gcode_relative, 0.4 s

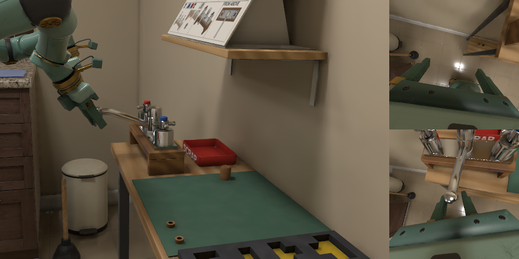R 484 -39 104, 52 23 -82, 39 -92 0, 35. L 473 308 120, 34 0 -94, 0 -100 0, 110. Base. Camera 389 -1170 385, 30 92 -25, 95 -29 4

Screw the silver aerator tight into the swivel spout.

T1 G91 G1 X0.4 Y3.8 Z-0.4 A0.2 B-0.4 C-45.1 S34.6
